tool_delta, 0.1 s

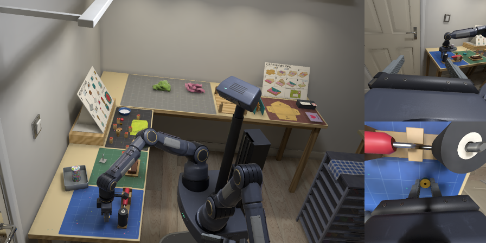R -211 1270 1101, 0 100 0, 17 0 -99, 26. L 198 1028 780, -97 7 25, 25 4 97, 110. Base. Camera 1285, 6 53 85, 99 -12 0

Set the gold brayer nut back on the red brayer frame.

R500500494500500499474 L500500500500500500500
